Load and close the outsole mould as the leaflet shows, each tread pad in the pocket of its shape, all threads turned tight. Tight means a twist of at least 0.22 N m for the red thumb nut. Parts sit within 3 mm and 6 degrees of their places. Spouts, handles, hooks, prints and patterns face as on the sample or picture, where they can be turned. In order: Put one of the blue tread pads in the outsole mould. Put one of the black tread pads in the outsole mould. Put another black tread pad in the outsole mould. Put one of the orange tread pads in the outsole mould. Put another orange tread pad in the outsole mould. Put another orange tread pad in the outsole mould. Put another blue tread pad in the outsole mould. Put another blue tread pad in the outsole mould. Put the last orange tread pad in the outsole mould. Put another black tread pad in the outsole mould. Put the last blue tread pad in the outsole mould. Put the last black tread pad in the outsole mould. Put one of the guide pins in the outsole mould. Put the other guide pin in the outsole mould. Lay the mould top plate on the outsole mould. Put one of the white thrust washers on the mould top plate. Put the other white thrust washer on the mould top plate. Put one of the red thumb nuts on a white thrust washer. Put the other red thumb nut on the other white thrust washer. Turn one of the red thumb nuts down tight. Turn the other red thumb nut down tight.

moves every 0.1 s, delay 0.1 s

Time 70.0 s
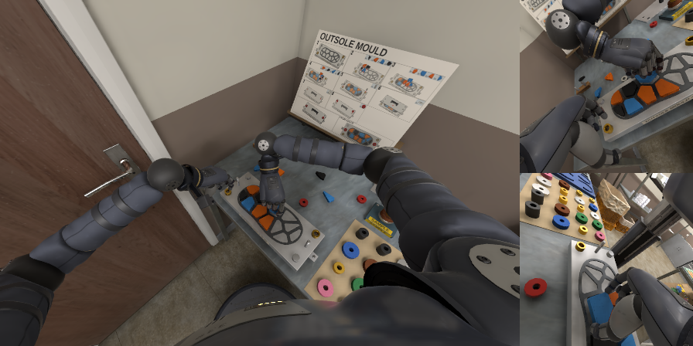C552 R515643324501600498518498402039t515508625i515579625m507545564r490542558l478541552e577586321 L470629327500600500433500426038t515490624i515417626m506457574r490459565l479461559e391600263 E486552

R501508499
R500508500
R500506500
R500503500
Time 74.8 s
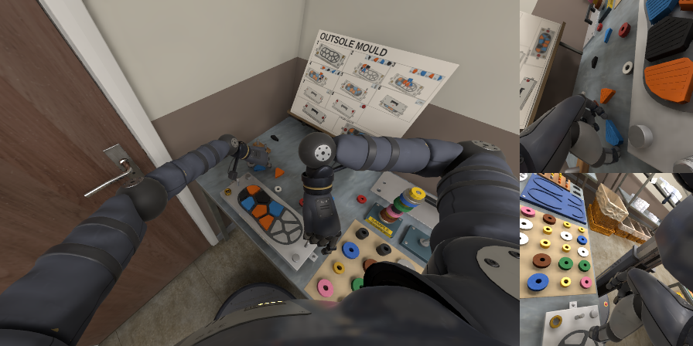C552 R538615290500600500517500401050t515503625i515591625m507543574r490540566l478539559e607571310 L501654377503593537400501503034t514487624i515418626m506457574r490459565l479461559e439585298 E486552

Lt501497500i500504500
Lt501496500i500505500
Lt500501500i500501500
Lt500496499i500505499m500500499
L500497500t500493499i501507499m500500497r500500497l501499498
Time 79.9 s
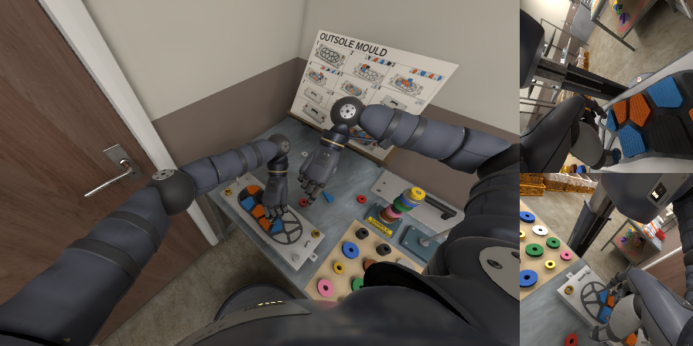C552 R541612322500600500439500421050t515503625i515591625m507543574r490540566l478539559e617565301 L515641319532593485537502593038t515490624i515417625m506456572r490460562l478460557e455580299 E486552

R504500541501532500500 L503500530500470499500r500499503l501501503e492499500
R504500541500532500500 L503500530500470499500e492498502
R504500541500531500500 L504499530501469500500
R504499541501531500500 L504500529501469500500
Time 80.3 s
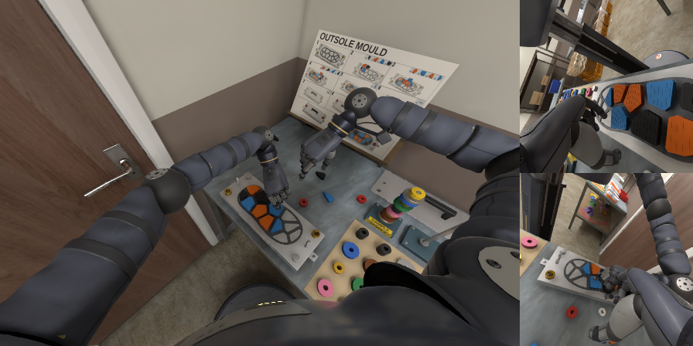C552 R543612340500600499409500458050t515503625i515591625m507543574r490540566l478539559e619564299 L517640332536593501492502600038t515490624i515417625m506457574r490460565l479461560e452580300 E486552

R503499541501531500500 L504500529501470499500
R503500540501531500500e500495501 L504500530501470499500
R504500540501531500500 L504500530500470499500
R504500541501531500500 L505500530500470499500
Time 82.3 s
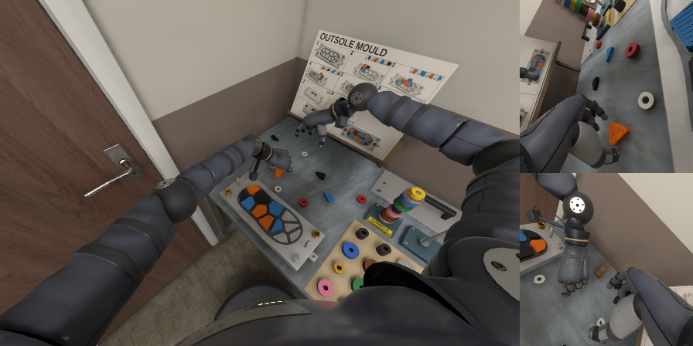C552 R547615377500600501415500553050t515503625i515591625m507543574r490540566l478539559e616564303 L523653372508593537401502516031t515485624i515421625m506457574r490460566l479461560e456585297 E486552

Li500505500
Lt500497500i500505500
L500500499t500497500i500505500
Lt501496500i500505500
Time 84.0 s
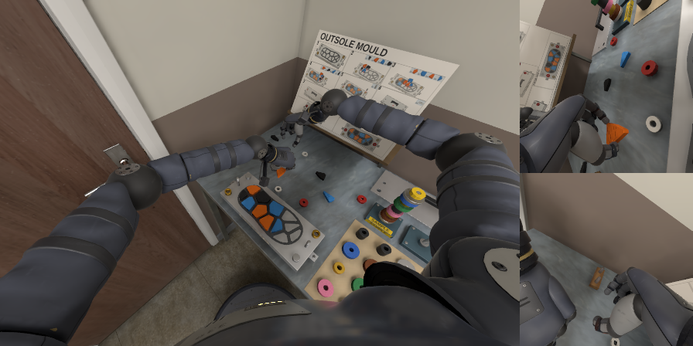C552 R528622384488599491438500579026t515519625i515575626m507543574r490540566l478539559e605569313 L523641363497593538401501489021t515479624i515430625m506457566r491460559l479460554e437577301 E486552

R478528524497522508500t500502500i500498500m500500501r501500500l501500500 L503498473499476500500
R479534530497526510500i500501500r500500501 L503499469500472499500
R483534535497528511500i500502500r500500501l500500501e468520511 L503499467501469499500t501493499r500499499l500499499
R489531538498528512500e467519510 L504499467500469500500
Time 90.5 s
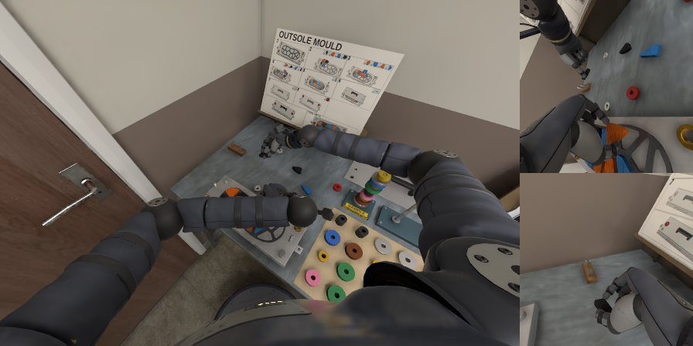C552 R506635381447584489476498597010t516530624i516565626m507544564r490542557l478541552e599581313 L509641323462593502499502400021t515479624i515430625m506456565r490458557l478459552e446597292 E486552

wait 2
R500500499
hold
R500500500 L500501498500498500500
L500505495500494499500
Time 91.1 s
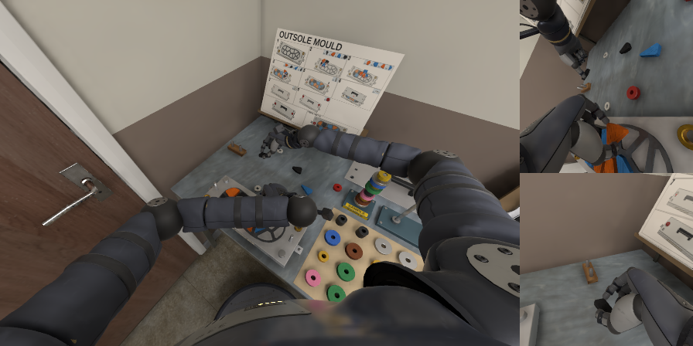C552 R505635380447584489477498597010t516530624i516565626m507544564r490542557l478541552e599581313 L509641323462593502499502400021t515479624i515430625m506456565r490458557l478459552e446597292 E486552

L501507494500492499500
Rt500505499 L501504496
hold
hold
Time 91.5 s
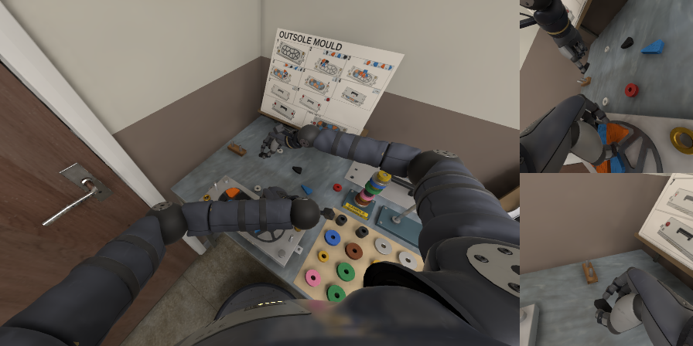C552 R505635381447584489477498597011t516529624i516565625m507544564r490542557l478541552e598581313 L509643321463593499507502400021t515479624i515430625m506456565r490458557l478459552e448599290 E486552

L499505499500499500500
L499509499
L500510500
L500507500e500507495
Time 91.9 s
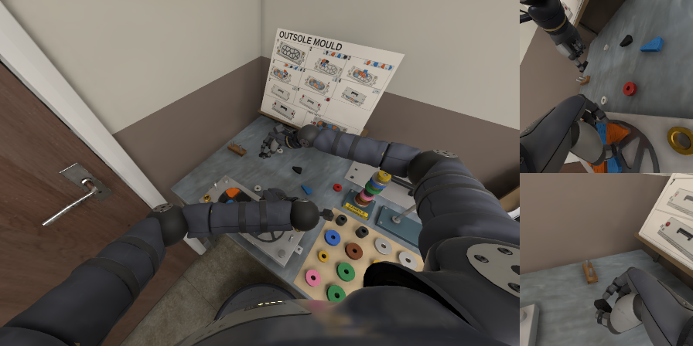C552 R505635381447584489477498597011t515529624i516565625m507544564r490542557l478541552e599581313 L509645321463593499508502400021t515479624i515430625m506456565r490458557l478459552e448600290 E486552

L500504500
hold
hold
Lt500496500i500503500
L500500500501499500500t500499500i500499500
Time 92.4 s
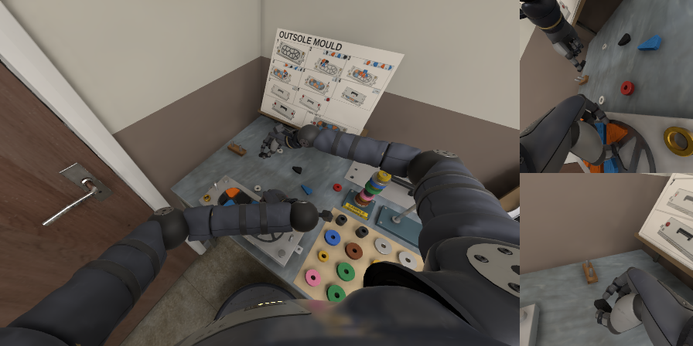C552 R505635381447584489477498597011t515529624i516565625m507544564r490542557l478541552e599581313 L509647321463593499508502400021t515480624i515430625m506456565r490458557l478459552e448601289 E486552

Lt500502500i500498500
R500498499 L500498500t500503500i500497500
R501492495500498500500 L500493500t500504500i500497500
R502486489500495500500 L499487500500502499500t500506500i500493500m500500502r500500502l500500502
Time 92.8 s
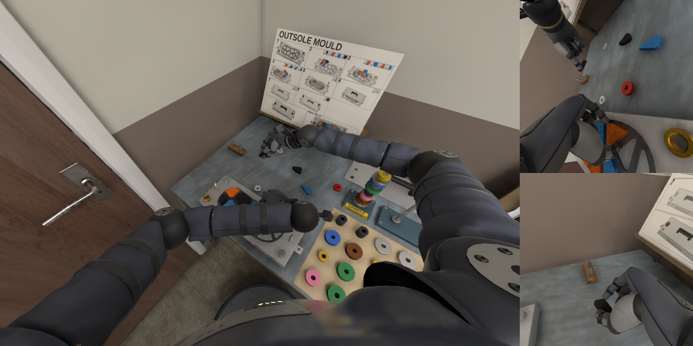C552 R505635380447584489477499597011t515529624i516565625m507544564r490542557l478541552e599581313 L509646321463593499509503400024t515482624i515428626m506456565r490458557l478459552e449602288 E486552

R504491473500489500500 L493486501500508496500t500504500i500493500m500501506r500502503l500501504
R505499456500482500500 L486485503499514493500m500501507r500501506
R506505447500478500500 L479476506498520490500m500500506l501503504
R506507444500477500500 L476465508497525488500m500500504r500500504l501501503e438480502
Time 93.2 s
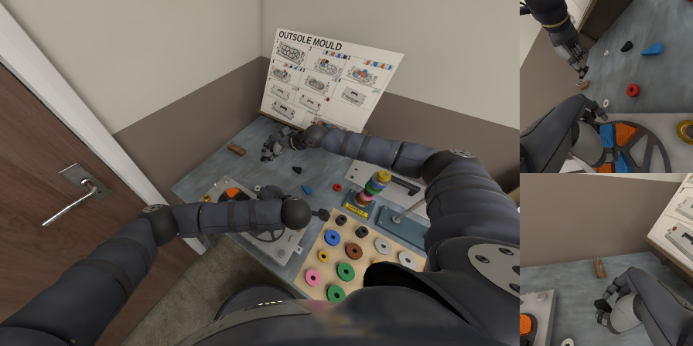C552 R507632369450584481462498592011t515529624i516565625m507544564r490542557l478541552e604577309 L506641322468595502498502400032t514486624i515421626m506457570r490460561l478459555e440600290 E486552

R506509444500476500500 L474456509496527487500l501501503e434474498
R507509444499476500500 L474453508495526487500m500500502r500500502e438473493
R507510443499476500500 L477460508495524489500r500500502
R507509443499476501500 L481471507495521491500
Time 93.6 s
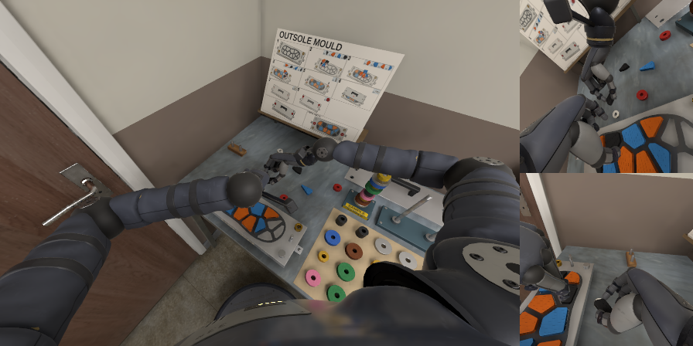C552 R510635348458584467436498577011t515529624i516565625m507544564r490542557l478541552e612577303 L498626325485599506466500406033t514487624i515420626m506457573r490460564l479461559e414590289 E486552

R506507443499476501500 L485483506496516493500
R506505444500477500500e507499492 L489493505497511495500
R506505447500478500500e505499494 L494498503498506497500
R505505452499480500500e503501496
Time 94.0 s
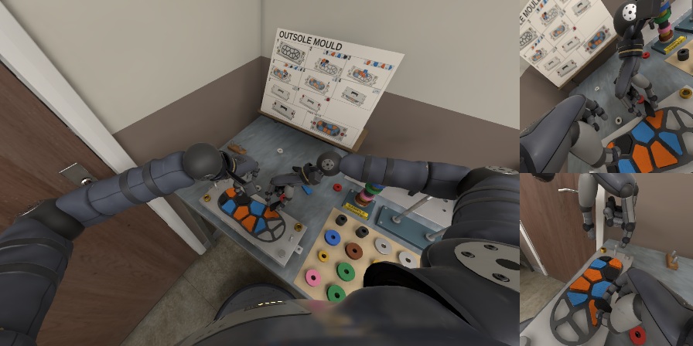C552 R513638320473584453412498547011t515529624i516565625m507544564r490542557l478541552e616577298 L491615328499600501439500420033t514487624i515420626m506457574r490460566l479461559e401584284 E486552

R504509465499486500500
R502512480499491500500
R501508491
hold
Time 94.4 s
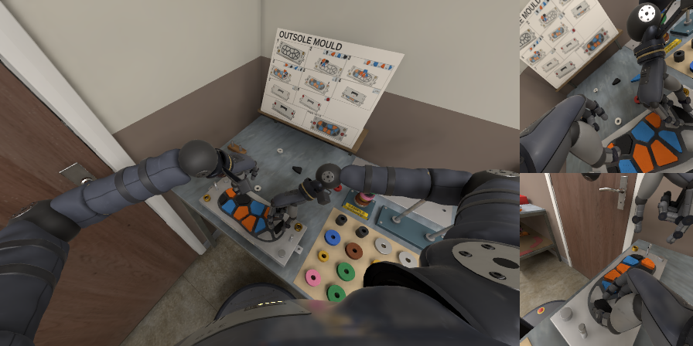C552 R515642304484584448404498526011t515529624i516565625m507544564r490542557l478541552e616578297 L490615328500600501438501422033t514487624i515420626m506457574r490460566l479461559e400584284 E486552

R500500500
hold
R500501500
R501505501501504500500
R502509502501507500500
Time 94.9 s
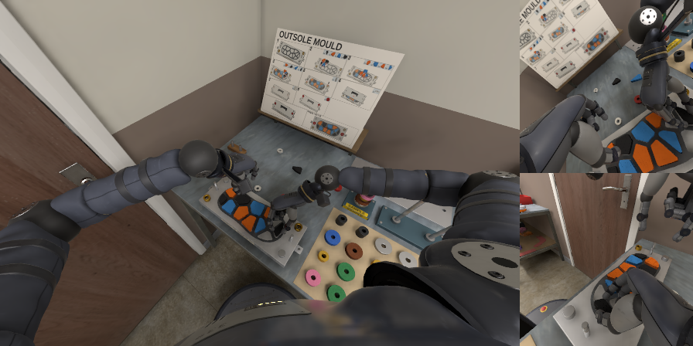C552 R515643304485584447403498525011t515529624i516565625m507544564r490542557l478541552e616579297 L490615328500600500438500421033t514487624i515420626m506457574r490460566l479461559e400584284 E486552

R502510501501505500500
R501508500500502500500
hold
R499501500
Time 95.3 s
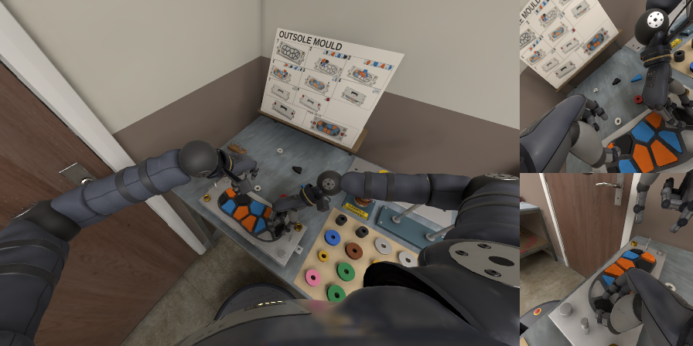C552 R516646304481584450405498532011t515529624i516565625m507544564r490542557l478541552e617579295 L490615328500600500438500421033t514487624i515420626m506457574r490460566l479461559e400584284 E486552

hold
hold
hold
Re499493505
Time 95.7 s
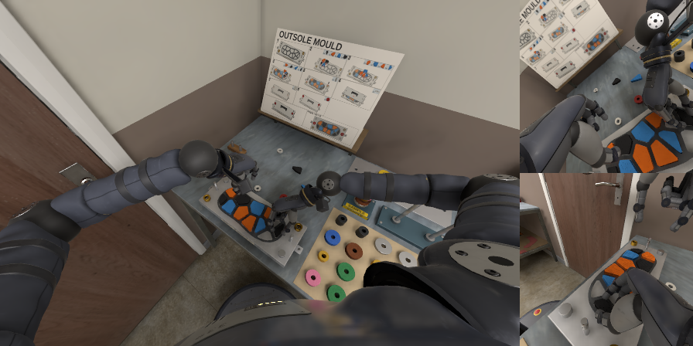C552 R516647304481584449405498532011t516529624i516565625m507544564r490542557l478541552e617580295 L490615328500600501438500421033t514487624i515420626m506457574r490460566l479461559e400584284 E486552

Re498486510
Re497484512
Re497485511
Re495485512
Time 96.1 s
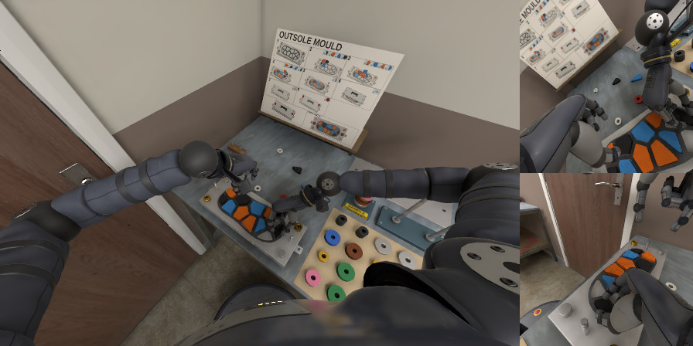C552 R516647304481584449405498532011t516529624i516565625m507544564r490542557l478541552e616575298 L490615328500600500438500421033t514487624i515420626m506457574r490460566l479461559e400584284 E486552

Re496485511
Re495485511
Re495484511
Re493486511
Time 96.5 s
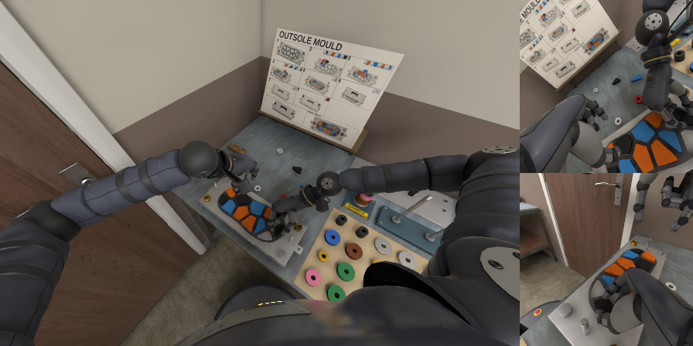C552 R516647304481584449405498532011t516529624i516565625m507544564r490542557l478541552e614569303 L490615328500600500438500421033t514487624i515420626m506457574r490460566l479461559e400584284 E486552

Re493485511
hold
hold
hold
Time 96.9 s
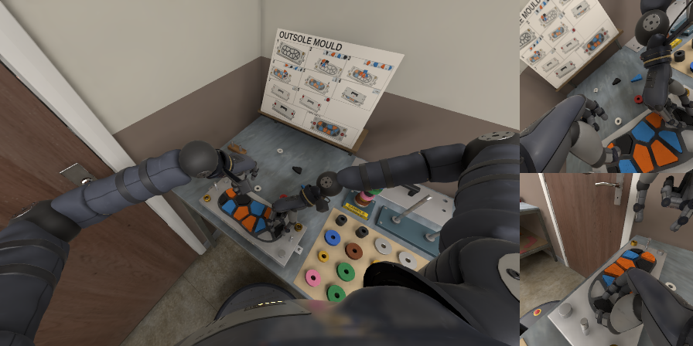C552 R516647304481584449405498532011t516529624i516564625m507544564r490542557l478541552e612563307 L490615328500600501438500421033t514487624i515420626m506457574r490460566l479461559e400584284 E486552

Rt500503500i500496499
Rt500501500i500499500
R500499500500499500500t500499500i500501500
R500498500t500498500i500503500
R500493500t500496500i500504500
R500487500t500493500i500507500m500500502r500499502l500500501
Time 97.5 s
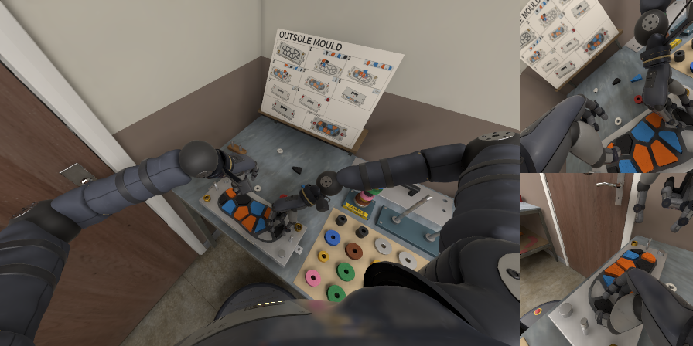C552 R516647304481584449405498531013t515527624i516566626m507544564r490542557l478541552e612563307 L490615328500600500438500421033t514487624i515420626m506457574r490460566l479461559e400584284 E486552

R503486505501493500500t500485500i500515500m500499505r500499504l501498503e499492502
R506490510503483499500t500482500i500518500m499500506l501497503
R507494515503475499500m499500506l501498503
R509497517503471499500m500500505r500500502
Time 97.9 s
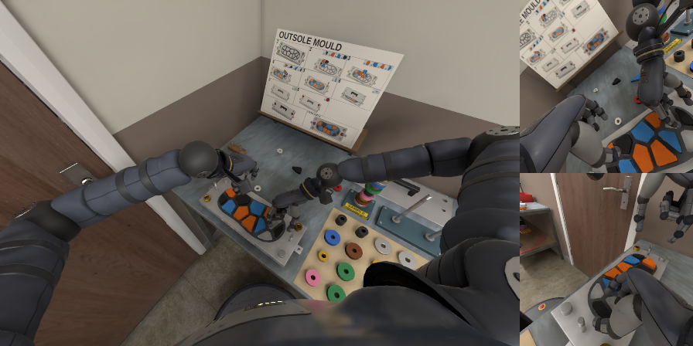C552 R517642307488585449402498520033t515514625i515580626m507544569r490541560l479539555e611561308 L490615328500600501438500421033t514487624i515420626m506457574r490460566l479461559e400584284 E486552

R510498518504469500500r500500502l500500502
R510499517504468501500m500500502r500500502e476500519
R511500517504468501500r500500502l500500502e471499521
R511500517504468501500r500500502e473499518
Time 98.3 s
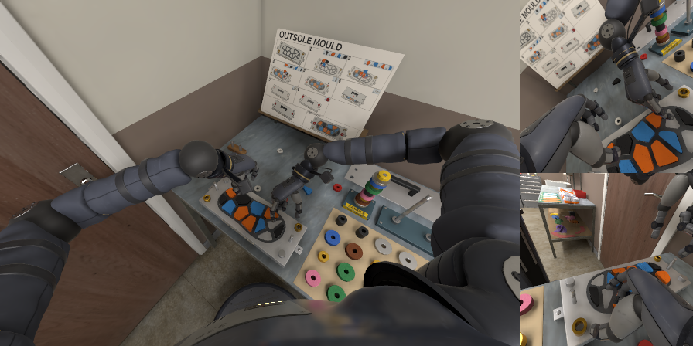C552 R523641314510588454403498475044t515506624i515587626m507544574r490541563l479538557e602562315 L490615328500600501438500421033t514487624i515420626m506457574r490460566l479461559e400584284 E486552

R511499517504468501500r500500502e475500515
R512499517503468502500r500500502l500501501e473499515
R512500516503468502500
R512500516503469502500
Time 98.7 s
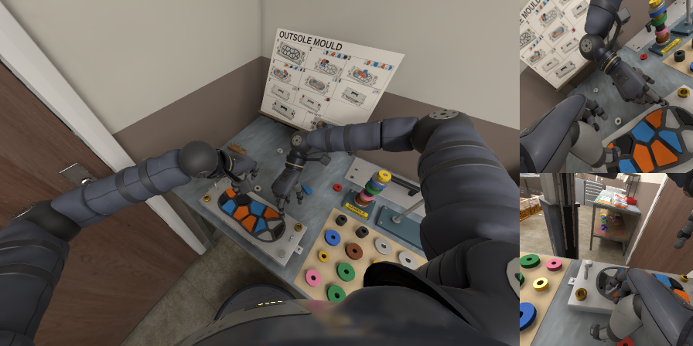C552 R528641322526591467425498434045t515506624i515587626m506544574r490541565l478538559e591562322 L490615328500600501438500421033t514487624i515420626m506457574r490460566l479461559e400584284 E486552

R512499517503469503500
R512499517502468504500r500499500e481496508
R513500516502468504500e483495507
R513500516501468503500e486495505
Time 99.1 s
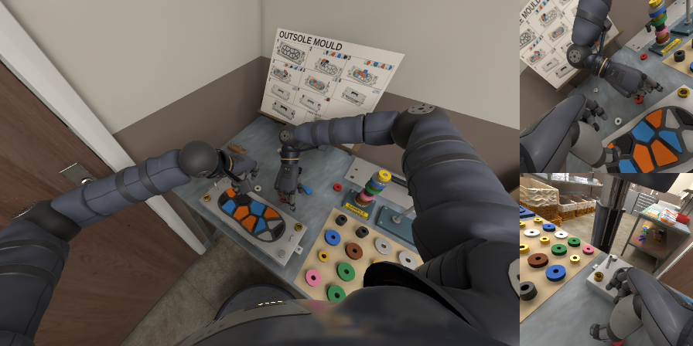C552 R534640330533593485464498407045t515506624i515587626m506544574r490541566l478539559e583561326 L490615328500600500438500421033t514487624i515420626m506457574r490460566l479461559e400584284 E486552

R513500517501468503500e488497504
R513500517500468504500e491496503
R514500517499468504500e495494502
R514501517499468504500e496494502
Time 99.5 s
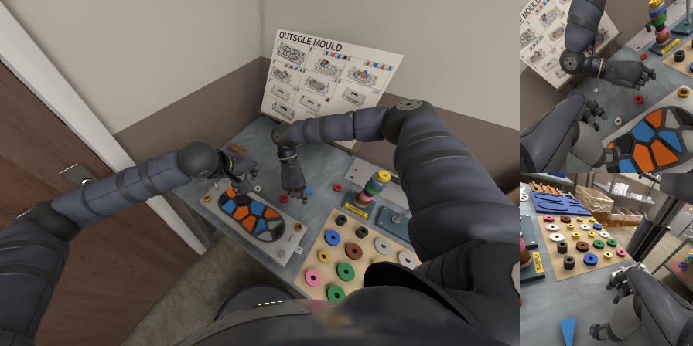C552 R540641338530595502511499401045t515506624i515587626m506544574r490540566l478539559e578560328 L490616328500600501438500421033t514487624i515420626m506457574r490460566l479461559e400585284 E486552

R514503517499469503500e498494501
R514505517499469503500e501495500
R512508516498471503500e500497500
R511511514498476502500
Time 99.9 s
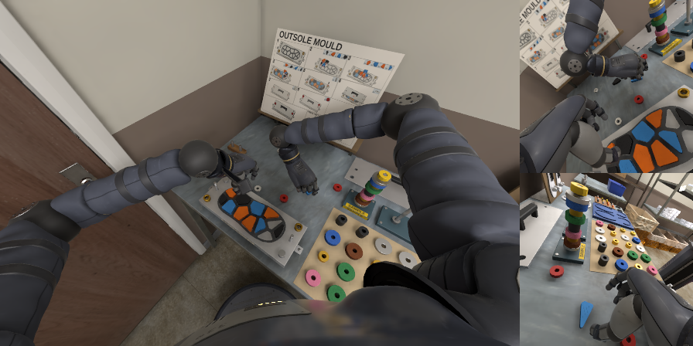C552 R545642346521597513555499416045t515506624i515587626m506544574r490540566l478539559e577556329 L490615328500600500438500421033t514487624i515420626m506457574r490460566l479461559e400584284 E486552

R508515509499483501500
R505517505499489501500
R502510503
hold
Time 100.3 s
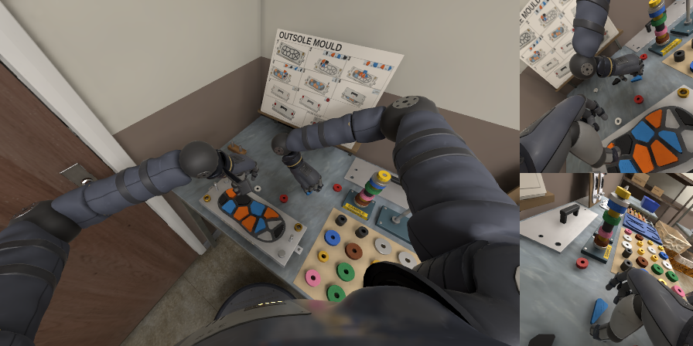C552 R549648350515598515576498435045t515506624i515587626m506544574r490540566l478539559e577559329 L490616328500600500438500421033t514487624i515420626m506457574r490460566l479461559e400585284 E486552

hold
R500500499500500500500
R500501500t500504500i500497500
R499507500i500496500
R499513500t500504500
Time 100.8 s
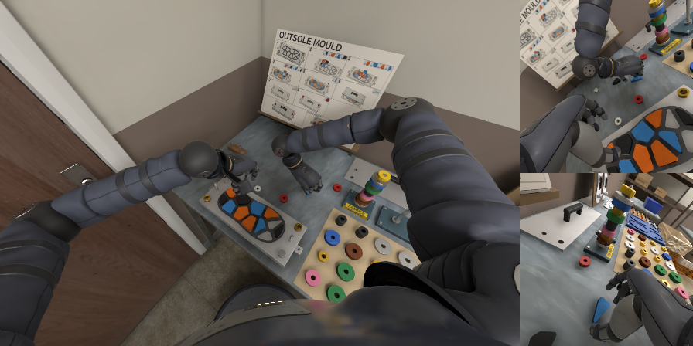C552 R549649351515598515576498435044t515507624i515587626m506544574r490540566l478539559e577559329 L490616328500600500438500421033t514487624i515420626m506457574r490460566l479461559e400585284 E486552

R500512500t500504500i500496500
R500508500t500504500i500496500
Ri500495500
Rt500503500i500495500
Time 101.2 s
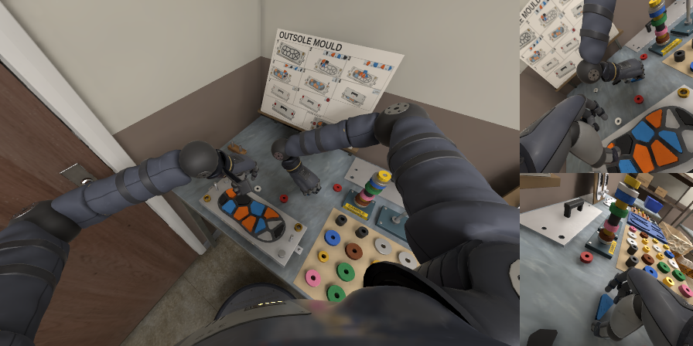C552 R549654351515598515576498435036t515512624i516581626m506544574r490540566l478539559e575562329 L490616328500600500438500421033t514487624i515420626m506457574r490460566l479461559e400584284 E486552

Rt500503500i500495500
Rt500499500i500499500
Rt500503500i500496500
Rt500507499i500493499m500500497r500500497l501500497
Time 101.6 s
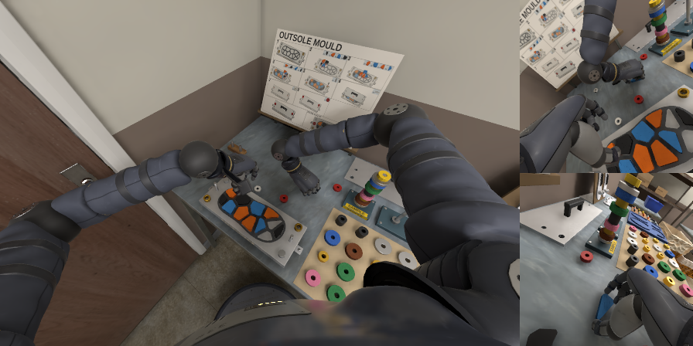C552 R549654351515598515576498435033t515513625i515578626m506544574r490540566l478539559e575562329 L490616328500600500438500421033t514487624i515420626m506457574r490460566l479461559e400584284 E486552

R500498499i500494499
R499487499500501500500t500509499i500492499m500500497r500500497
R497475497500504500500m500500497r500500497l501501498
R491471490500513500500i501492499m500500497l501501498
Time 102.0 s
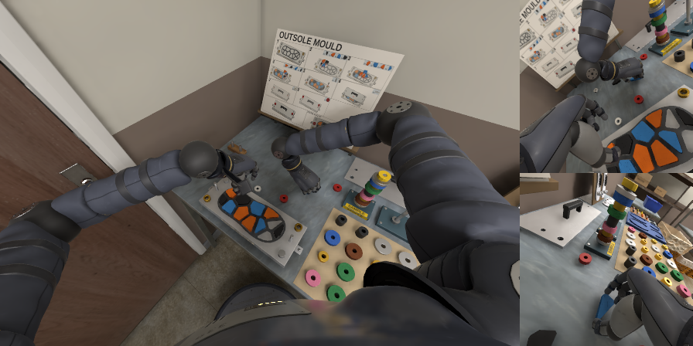C552 R548650350515598515575499434031t515515624i515577625m506544571r490540563l479539556e576561328 L490616328500600500438500421033t514487624i515420626m506457574r490460566l479461559e400584284 E486552

R485473483500523500500m500500497r500500497l500500498e503491500
R481481479500529500500m500500497r500501497l500500498e499495501
R480488479500531500500e501500500
R480495478499531500500m500500497l500501498e502503499
